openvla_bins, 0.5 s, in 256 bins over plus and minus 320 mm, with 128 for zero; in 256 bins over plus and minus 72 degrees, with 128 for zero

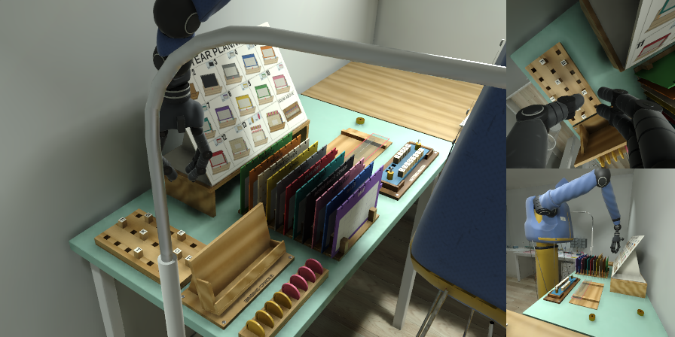R -158 5 1201, -1 84 54, 96 -15 25, 20, tips 0 -22 176, 15 20 178, -15 21 178. Base. Camera 856, 0 -83 -56

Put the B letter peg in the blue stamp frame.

97 154 151 130 74 91 33 128 128 128 128 128 128 128 128 128 128 128 128
